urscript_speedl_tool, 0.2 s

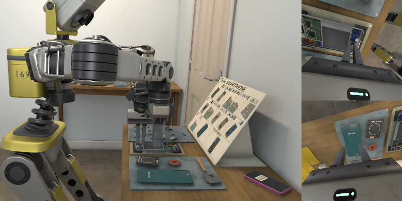R 33 297 777, 0 100 0, -10 0 99, 40. L -20 393 1020, 0 100 0, -100 0 -9, 9. Base. Camera 423, 1 22 98, 100 -5 0

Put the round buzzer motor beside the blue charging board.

speedl(in_tool([0.000, 0.000, 0.000, 0.00, 0.00, 0.00]), a=5) # right
rq_move(163) # right
speedl(in_tool([0.004, 0.002, 0.007, 0.00, 0.00, 0.00]), a=5) # left
rq_move(238) # left
set_base([0.000, 0.000, 0.00])
